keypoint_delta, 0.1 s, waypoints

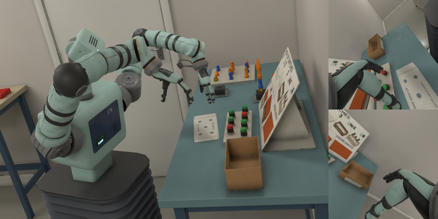R -58 499 1219, 0 100 0, 90 0 -44, 81, tips 13 -10 103, 18 89 104, 3 90 105. L 50 655 1583, -2 99 15, -28 -15 95, 81, tips 13 10 103, 18 -89 104, 3 -90 105. Base. Camera 823, -8 39 92, 98 19 0

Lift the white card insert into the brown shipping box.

R500500501t500500500i500500500m500500500 L493514520499512480504495479 B501499501
